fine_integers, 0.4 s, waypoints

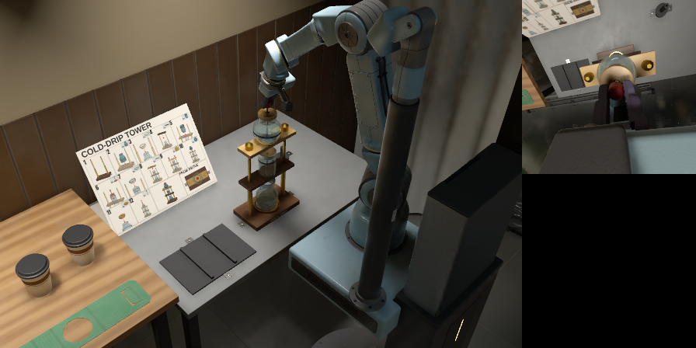R 500 3 424, 33 0 -94, -1 -100 -1, 18. Base. Camera -513 946 1285, 57 -52 -63, -67 -74 0
50050,316,42380,-30921,239,-5255,1847,0,0,0

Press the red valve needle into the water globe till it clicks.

50022,354,41664,-30920,242,-5260,0,-1,9,2
